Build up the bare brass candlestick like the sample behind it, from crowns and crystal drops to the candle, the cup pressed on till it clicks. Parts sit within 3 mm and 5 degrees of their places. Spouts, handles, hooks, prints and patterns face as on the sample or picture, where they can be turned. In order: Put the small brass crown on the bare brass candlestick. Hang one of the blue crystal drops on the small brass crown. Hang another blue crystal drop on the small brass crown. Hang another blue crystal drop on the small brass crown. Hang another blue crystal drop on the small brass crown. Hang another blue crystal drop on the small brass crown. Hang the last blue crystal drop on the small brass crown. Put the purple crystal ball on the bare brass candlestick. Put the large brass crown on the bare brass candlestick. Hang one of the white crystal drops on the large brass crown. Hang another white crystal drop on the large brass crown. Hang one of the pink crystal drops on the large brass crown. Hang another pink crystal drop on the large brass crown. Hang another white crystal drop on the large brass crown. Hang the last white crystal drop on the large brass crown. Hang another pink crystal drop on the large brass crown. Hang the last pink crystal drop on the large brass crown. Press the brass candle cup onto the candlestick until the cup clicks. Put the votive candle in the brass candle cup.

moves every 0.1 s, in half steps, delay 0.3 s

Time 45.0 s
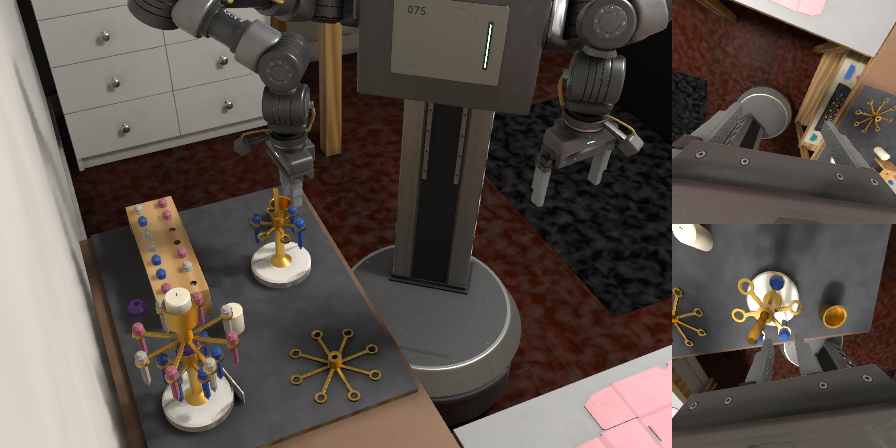C542 R478730531500600500455500589030e427634555 L595701496500600500411500454110e652609513

R416478457500500500500e472500541
R401524450
R400548449
R403560452
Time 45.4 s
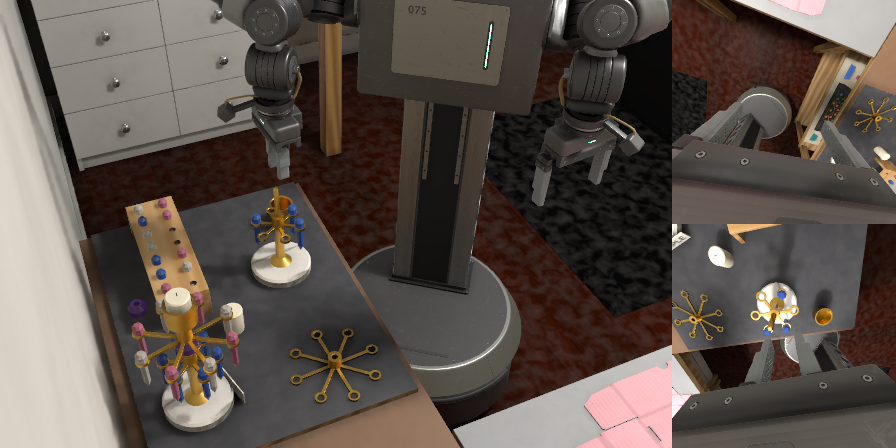C542 R468715527500600500455500589030e424627565 L595701496500600500411500454110e652609513

R404562453
R405562451
R405564451e492538486
R403564451e496540481
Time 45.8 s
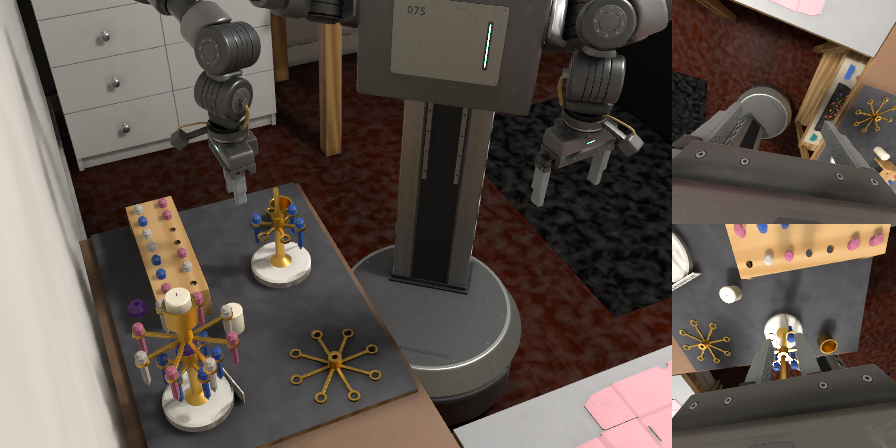C542 R449725517501600500455500589030e418636566 L595701496500600500411500454110e652609513

R403564451e495556479
R404562453
R411560458
R437554468
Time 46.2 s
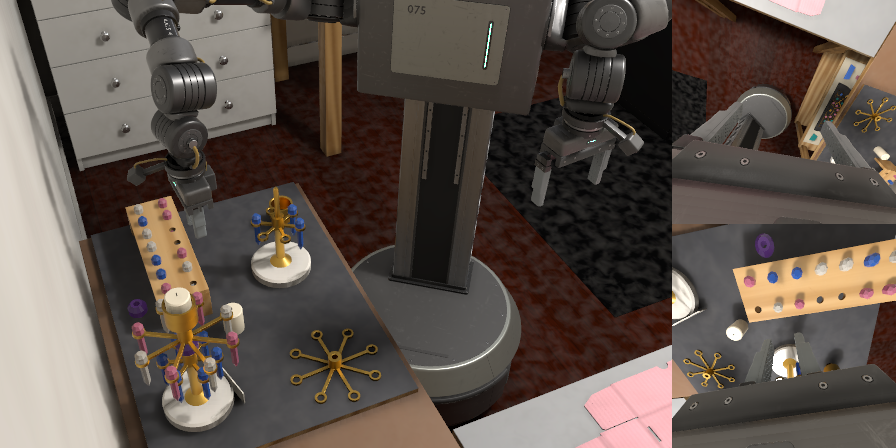C542 R431737507501600500455500589030e417644563 L595701496500600500411500454110e652609513

R465546480e502546484
R486530492
hold
hold
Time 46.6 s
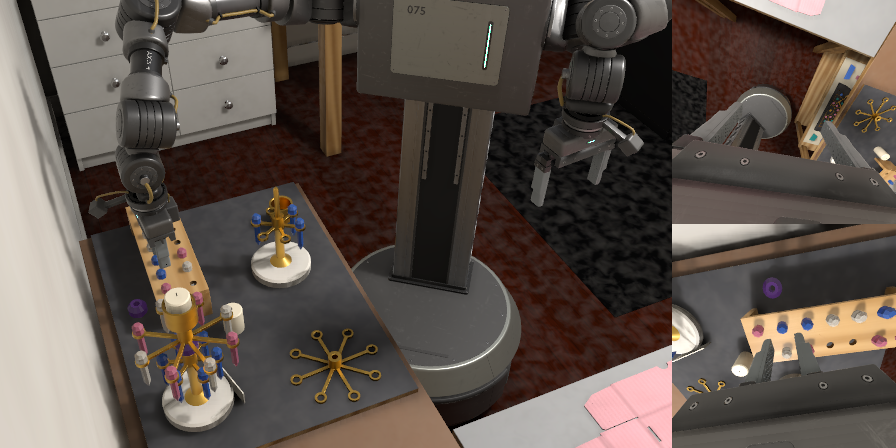C542 R418747501501600500455500589030e418654558 L595701496500600500411500454110e652609513

hold
hold
hold
hold
